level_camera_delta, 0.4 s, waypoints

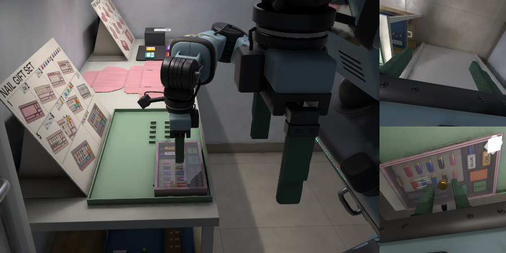R -18 476 769, 0 100 0, -6 0 100, 34. L 91 203 326, 0 100 0, 5 0 -100, 110. Base. Camera 536, 1 46 89, 100 -2 0

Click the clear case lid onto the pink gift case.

R483424499500500500500 L501500501500500500500 B500500500
